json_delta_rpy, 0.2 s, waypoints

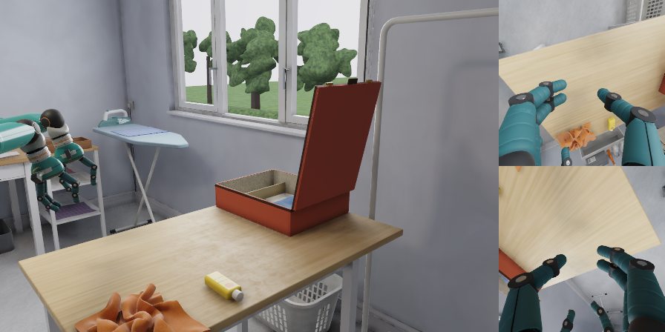R 571 7 219, 33 1 -94, -88 37 -31, 45, tips 0 -32 145, 12 30 147, -12 30 146. L 633 149 224, 29 -11 -95, 96 -1 29, 46, tips 0 32 145, 12 -30 146, -12 -31 146. Base. Camera 557 -1297 624, 42 87 -25, 90 -44 -1

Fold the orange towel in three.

{"right": {"position": {"x": 0.3, "y": -0.4, "z": 0.0}, "thumb": {"thumb_x": 0.0, "thumb_y": -0.1, "thumb_z": 0.0}, "index": {"index_x": 0.0, "index_y": -0.1, "index_z": 0.1}, "middle": {"middle_x": 0.0, "middle_y": -0.1, "middle_z": 0.1}}, "left": {"position": {"x": 0.3, "y": -0.4, "z": 0.0}, "thumb": {"thumb_x": 0.0, "thumb_y": 0.1, "thumb_z": 0.0}, "index": {"index_x": 0.0, "index_y": -0.1, "index_z": -0.1}, "middle": {"middle_x": 0.0, "middle_y": -0.8, "middle_z": 0.4}}, "base": {"forward": 12.5, "left": -30.0, "turn_left": 1.1}}
